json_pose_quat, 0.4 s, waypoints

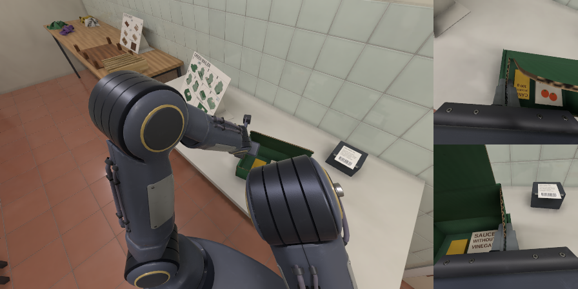R 515 -108 127, 91 -6 -40, -7 -100 -2, 2. L 509 118 148, 60 -3 -80, -1 -100 3, 2. Base. Camera 44 34 684, 61 28 -74, 42 -91 0
{"right": {"position": [0.515, -0.108, 0.127], "rotation": [0.013, 0.837, -0.035, 0.546], "gripper": 0.002}, "left": {"position": [0.509, 0.118, 0.148], "rotation": [0.014, 0.949, 0.000, 0.315], "gripper": 0.002}, "base": [0.000, 0.000, 0.000]}

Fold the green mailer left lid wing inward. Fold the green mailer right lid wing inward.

{"right": {"position": [0.514, -0.107, 0.127], "rotation": [0.012, 0.836, -0.034, 0.547], "gripper": 0.000}, "left": {"position": [0.510, 0.118, 0.148], "rotation": [0.012, 0.949, 0.000, 0.314], "gripper": 0.042}}
